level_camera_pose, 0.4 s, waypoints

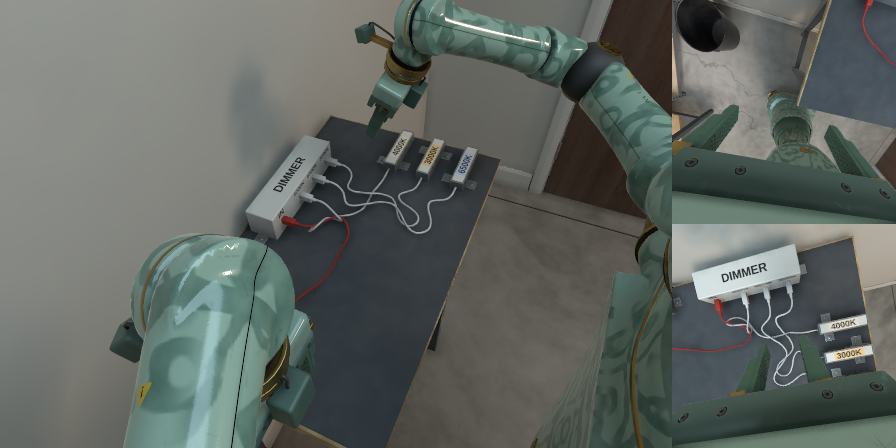R 36 554 693, -32 94 15, 44 0 90, 38. L -88 450 148, 0 100 1, 43 0 90, 110. Base. Camera 743, -5 77 64, 100 7 0
R509638423468594515544500590038 L478612287500600501543500590110 B500500500

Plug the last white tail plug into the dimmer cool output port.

done
